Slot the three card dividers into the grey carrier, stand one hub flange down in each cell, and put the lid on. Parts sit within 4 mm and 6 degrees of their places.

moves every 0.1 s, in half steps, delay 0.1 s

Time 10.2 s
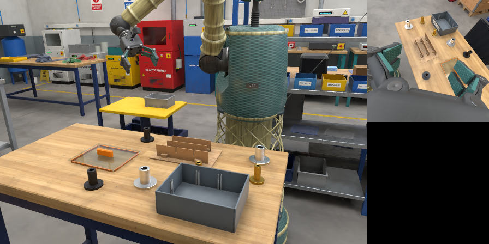C520 R459544544546567441415513448112e534440584

hold
B499500504
B497500515
B494500529
R506498497 B491500543
B488499555
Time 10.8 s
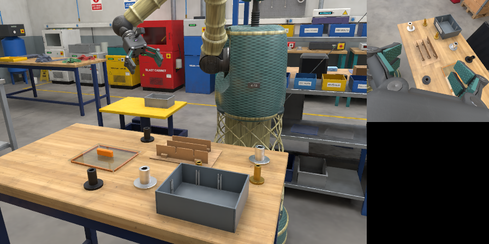C520 R469544535551567445420513442112e540440581

B486499564
R502500500 B485499568
R502500500 B484499570
B484499571
B486499568
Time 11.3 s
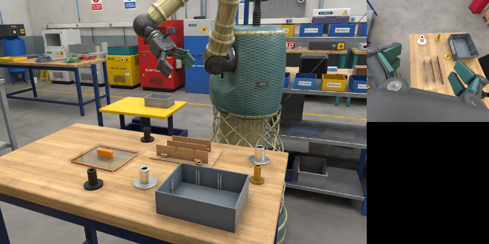C520 R502544516562567459436513424112e557440578

B487499560
B489499550
B492500539
R496498503 B494500525
B497500511
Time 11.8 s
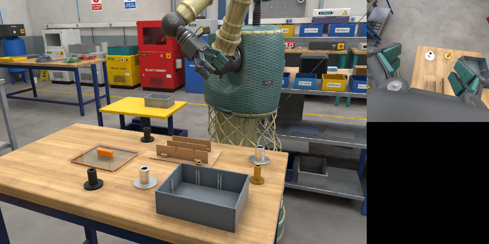C520 R532544506569567472452513413112e577440578

R496500501
hold
R500500500
hold
hold
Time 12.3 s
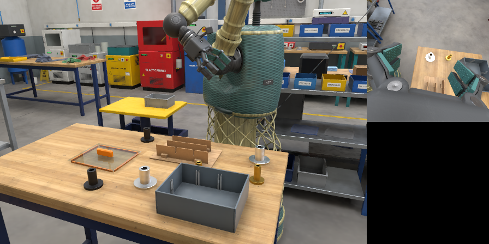C520 R533544506569567472453513413112e577440578

hold
hold
hold
hold
R493512493503498506460
R485528484506498513460
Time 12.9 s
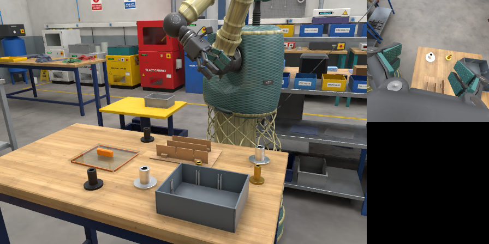C520 R532544506569567472453513413112e577440577

R478546473508496523460
R471556466510494529460
R466564465511494533460
R464566463511494535460
R464566461512492537478e545564436
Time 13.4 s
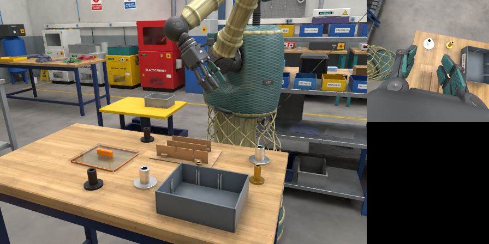C520 R524559498551584482454509412035e584452562

R464566461512492537500e547570438
R464568461510494537500e544572443
R464568463509494535500e542572447
R464568465509494535500e541576449
R466568465507494535500e539578454
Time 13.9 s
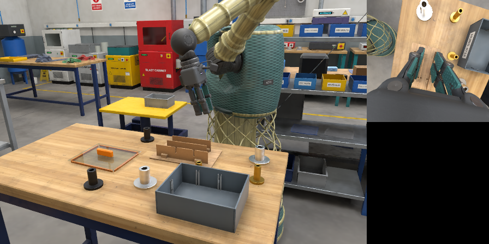C520 R514577487522598495458505409026e595472546

R471564470505494530500e534570460
R478556477504496524500
R484542486502498516500
R493528493
R498514498
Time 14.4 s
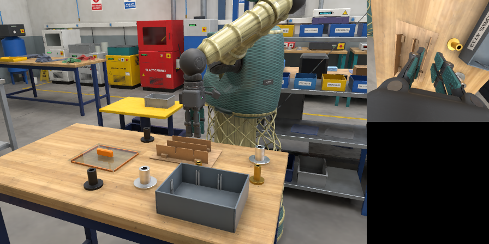C520 R508592480501600500462501408026e600485538

R498504502498500502500
hold
hold
hold
hold
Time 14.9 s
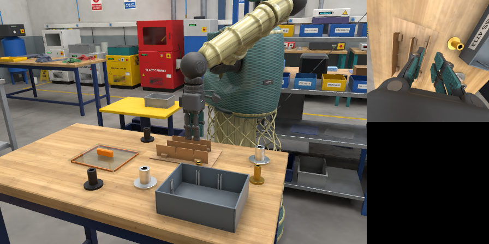C520 R508593480500600500462500408026e601486538

R500514502
R499530506
R497542509
R497548509
R497548509
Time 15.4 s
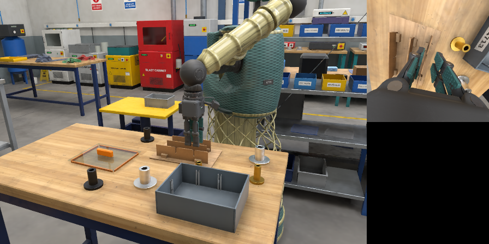C520 R507602482500600500462500408026e599489536

R499544504
R500534502
R500522502
R500510502500500500500
hold
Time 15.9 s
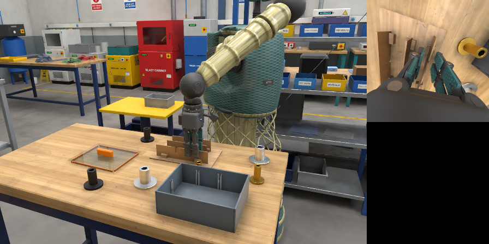C520 R507610482500600500462500408026e598492533

hold
R502500500500500500474
hold
R500498500
hold
hold
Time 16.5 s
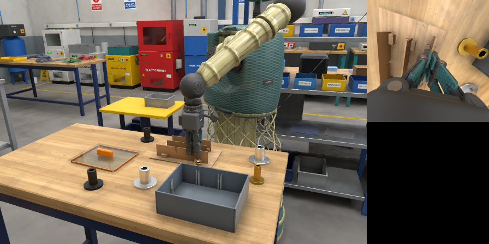C520 R507610482500600500462500408002e598492533

hold
R500478500
R500454500
R502426502
R502408498500504500500
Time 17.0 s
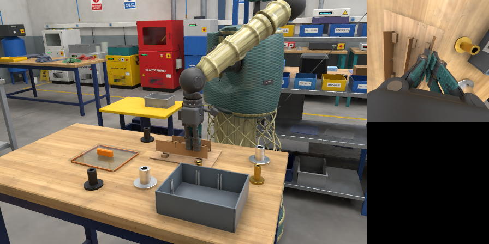C520 R507601482500600500462500408002e599488536

R499416482502528500500e517490516
R497436466502556500500e516520498
R494464450502572502500
R494482446502582502500
R494490446500586500500
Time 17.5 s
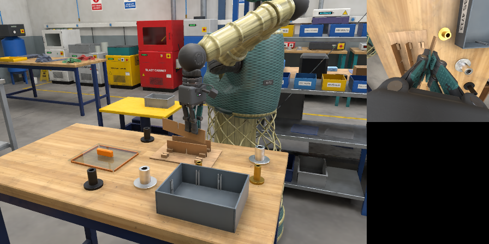C520 R506585473499600502420500440002e602492535

R494494446500586500500
R496498446500586500500
R496500446500586500500
R496498446500586500500
R494498448502586500500
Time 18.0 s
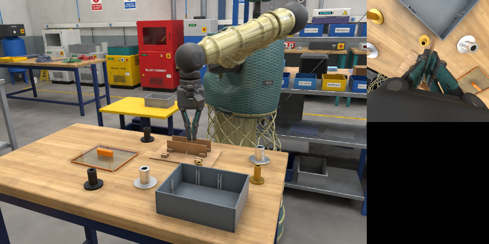C520 R504584457501600502402500518002e599505527

R494500448500586500500
R496502446500584500500
R496500446500584500500
R494502448500586498500
R494502448500586498500
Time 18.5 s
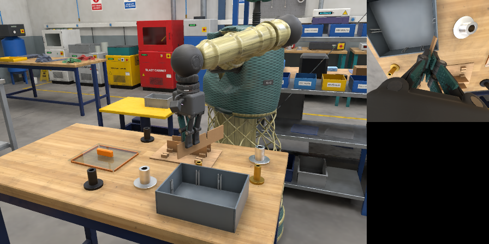C520 R503585444503600503439500579002e593513522

R496504448500586498500
R496506448498584500500
R494510450498582500500
R496512458498570498500
R497514466498556498500
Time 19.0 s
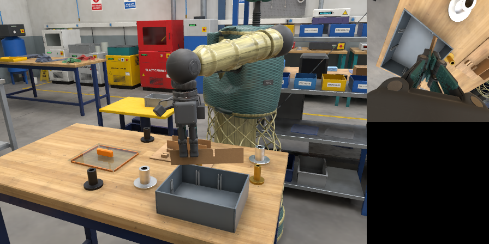C520 R501587428504600499519500598002e582522515

R498516476498540500500
R500516488500524500500
R501510496500510500500
hold
hold
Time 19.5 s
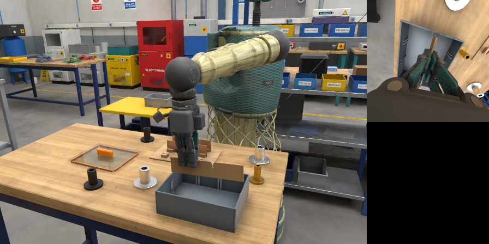C520 R501591425504600498539500592002e580526514

R500498502
hold
hold
hold
hold
hold
R502498502
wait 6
R500500502
R500504500
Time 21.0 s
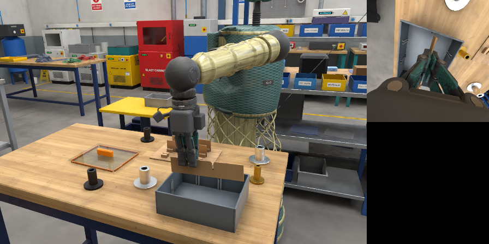C520 R501590425504600498538500592002e581526514

R500508500
R498510500
R498510500
R500510500
R500508502500502500500
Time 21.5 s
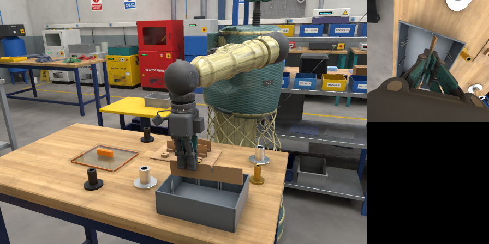C520 R501593425504600498538500592002e580527514

R498508502
R498508502500500500500
R498510502500500502500
R500510500503500504500
R502508500503500504500
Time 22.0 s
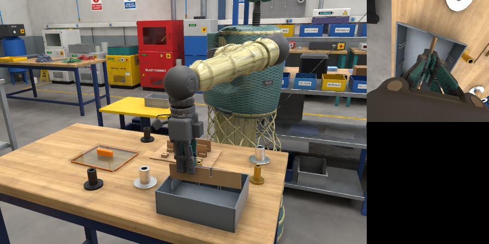C520 R500596425503600499539500592002e580528514

R502510502501500504500
R502510502501500504500
R504508499
R502508500500500502500
R500510502500500502500
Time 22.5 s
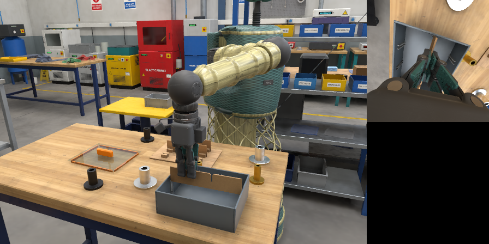C520 R501599425500600500539500592002e582531513

R500510502
R502508500
R500510500
R500510502
R500510502
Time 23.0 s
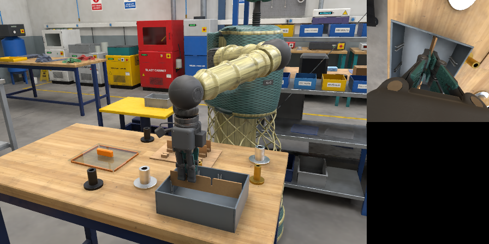C520 R501602425500600500539500592002e582533513

R502510500
R502510500
R500510502
R500508502
R500508502
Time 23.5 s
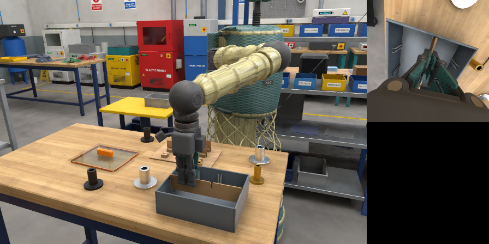C520 R501605425500600500539500592002e582535513

R500508500
R500510500
R502508502
R502508502
R500508500
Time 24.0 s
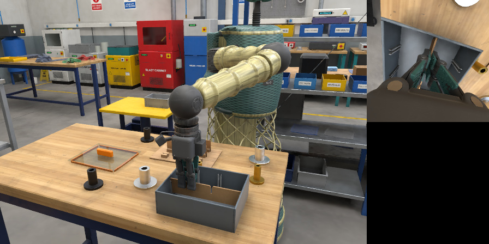C520 R501608425500600500539500592002e582536513

R500510500
R500510502
R500508502
hold
hold
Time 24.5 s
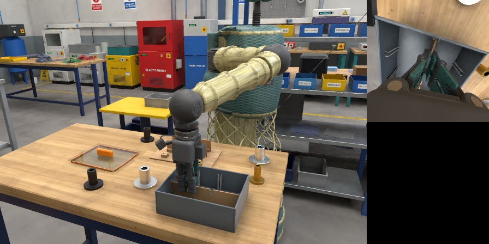C520 R501611425500600500539500592002e582537513

hold
R502498500500500500520
hold
R500498502
hold
hold
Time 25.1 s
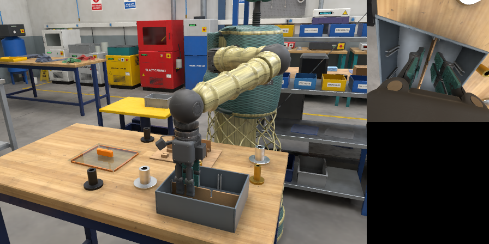C520 R501610425500600500539500592026e582537513

hold
R502480500
R502458500
R500432502
R500418510498500500500
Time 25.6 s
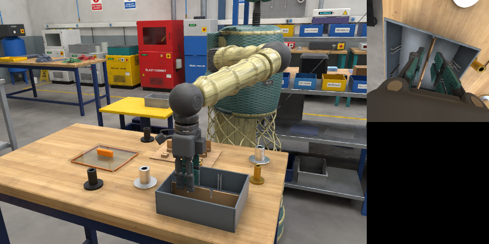C520 R501602425500600500539500592026e582533513

R498426539490500503500e545462519
R494444570481500507500e576458531
R493462588475500508500e587460539
R490478597475500508500
R489492599479500509500
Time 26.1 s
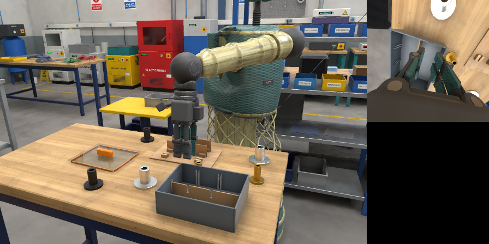C520 R499588443495598482539519590026e600522522

R489496599485500510500
R491498601496500513500
R489498603504500514500
R489502603512502512500
R489504603522504513500e539524516
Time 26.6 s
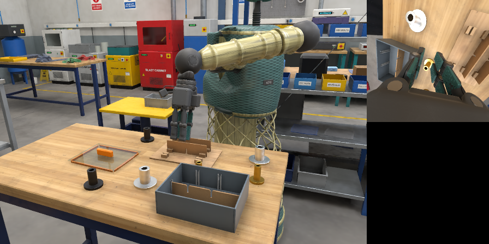C520 R495588471484596478536526589026e615519530

R489508597528504514500e536538511
R490510591533504515500
R491518584532504513500
R492524578530504512500
R493534562526502510500
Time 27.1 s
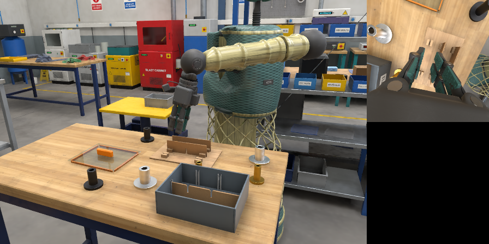C520 R493591495472596504537507592026e622529533

R494542543519502507500
R498538525511502504500
R500528510
R500514502502500502500
hold
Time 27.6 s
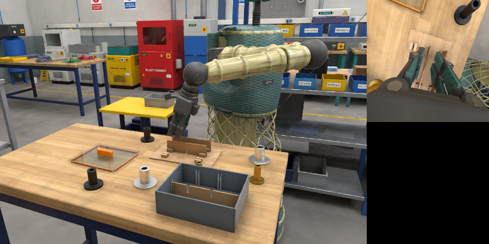C520 R492600502468594513538500592026e624536533

hold
hold
R500498502
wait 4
R502514502
R504530501
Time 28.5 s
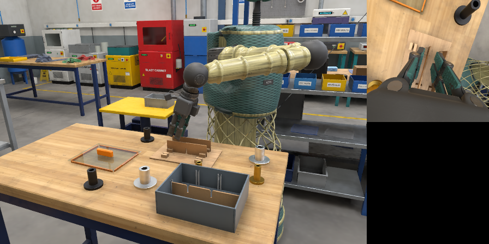C520 R492600502468594513538500592026e624537533

R502538502
R502540502
R502532502e500522498
R500520500e500518498
R500510502
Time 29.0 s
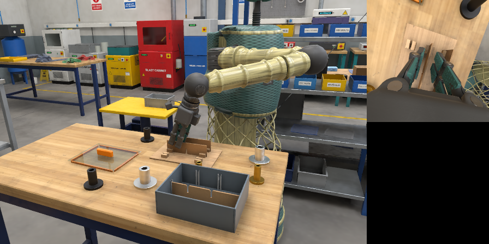C520 R492610502468594513538500592026e624542532

hold
hold
hold
R500500500500500500474
hold
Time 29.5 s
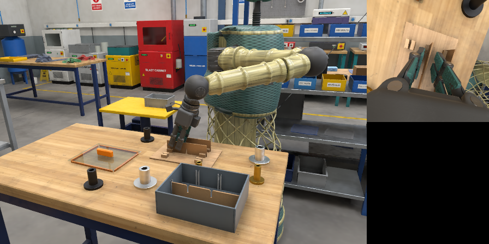C520 R492610502468594513538500592025e624542532

hold
hold
hold
hold
hold
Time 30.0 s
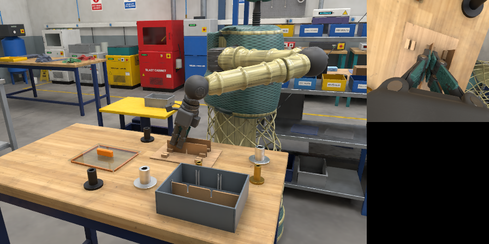C520 R492611502468594513538500592002e624542532

R502478500
R500452500
R500424500
R501410496500498500500
R507416469500486498500
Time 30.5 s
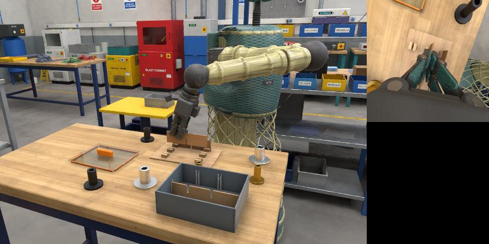C520 R492596501468594513537500593002e624534533

R513432439500470498500
R519456414500458500500e497472505
R523478397500452500500e496484501
R524490391498448498500e489486496
R524496391497446496500e485480494
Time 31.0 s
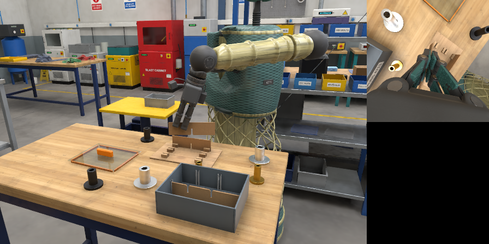C520 R498585478467594501499499600002e623526534

R524498393498446498500
R524500393498446498500
R524502391499446496500
R524500391500448498500
R522502395498448498500
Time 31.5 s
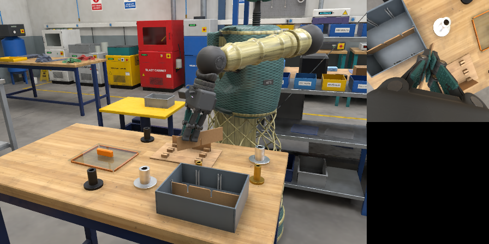C520 R504584448472595486451498587002e615521530

R523502399498450498500
R522504406498452498500
R521506410498456498500
R520508418499460496500
R517510427500462498500
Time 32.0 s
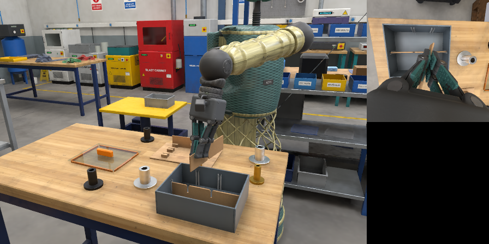C520 R510585422482596477419499558002e602519523

R515516437498468498500
R512522448498474498500
R509524464500482498500
R503524481500490498500
R501516494
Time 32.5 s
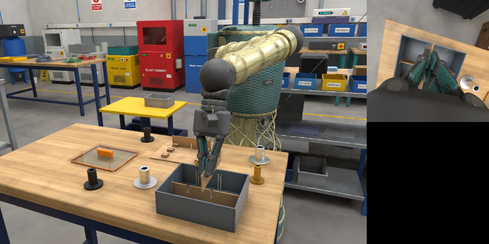C520 R513591410488596474408500539002e593522519

R500504500498500500500
hold
hold
R500500502
hold
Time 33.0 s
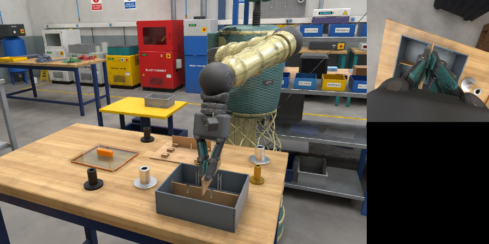C520 R513592410488596473408500539002e594522519

hold
hold
R500502500
R500506500
R500510500
R500510502
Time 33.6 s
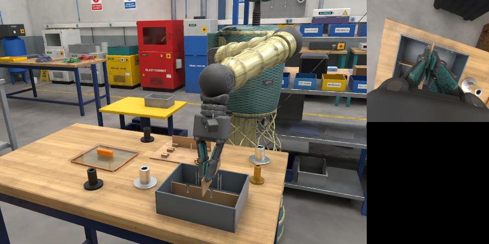C520 R513593409488596473408500539002e594523519

R500508500
R500508498
R498510498500500502500
R498510498498500502500
R500508500
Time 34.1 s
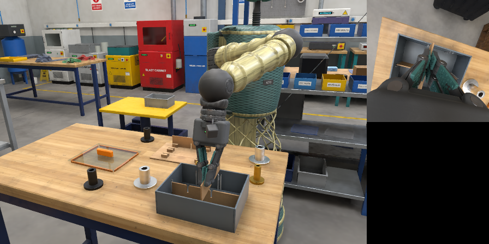C520 R512596409487595473408499539002e594525518

R502508502496500501500
R503510504494500503500
R503510504
R502510502498500500500
R500510502498500500500
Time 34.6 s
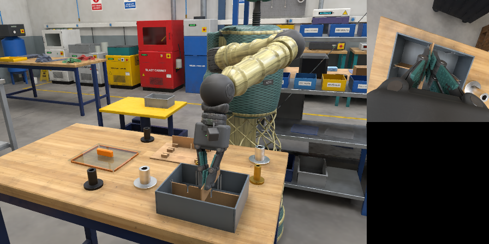C520 R513599409486594470408499539002e596526519

R500510502
R502510502498500502500
R502510500
R500510500
R498508500
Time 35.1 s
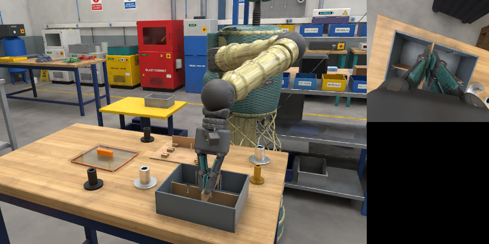C520 R513602409485594469408499539002e597528519

R500508502
R500508502
R500510500
R500510500
R500510502
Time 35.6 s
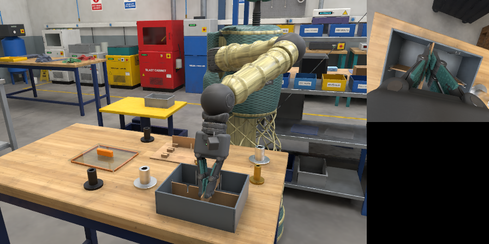C520 R512605409486594468408499539002e596529519

R500510502e502512498
R502510502
R502512500
R500510500
R500508500
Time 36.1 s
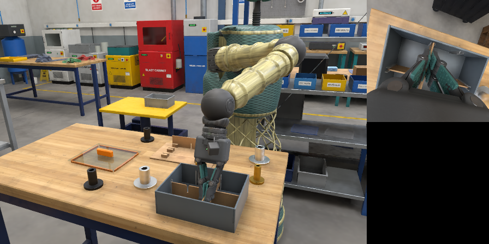C520 R513608409485594469408499539002e597531518

R500508502
R500510502
R500510500
R500508500
hold
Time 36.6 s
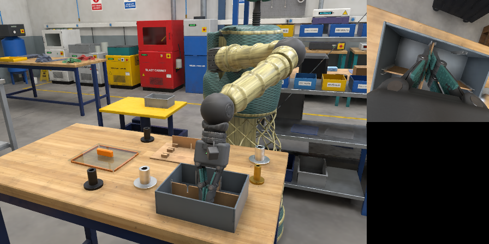C520 R512611409486594469408499539002e597533518

hold
hold
hold
hold
R500498500500500500520
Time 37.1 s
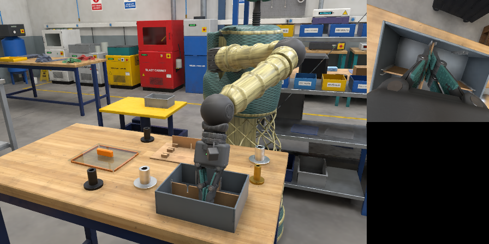C520 R512611410486594469408499539002e597533518

hold
hold
hold
hold
hold
R502478502
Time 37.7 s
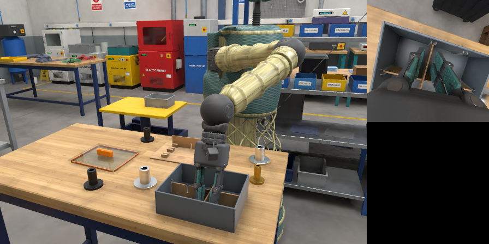C520 R512611409486594469408499539026e596533518

R502454502
R500424502
R500408510500496500500
R500418542503482504500
R502442579505466507500
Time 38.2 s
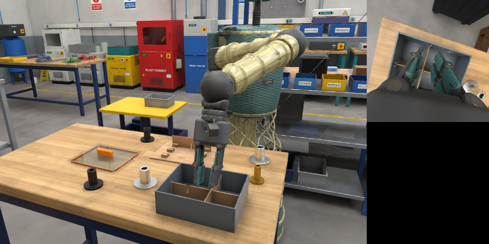C520 R512594411486594468407499536026e597525520

R503464599504456512500
R502480607504452514500
R502490609504450514500
R502494609503450510500e537452541
R503498611503450508500
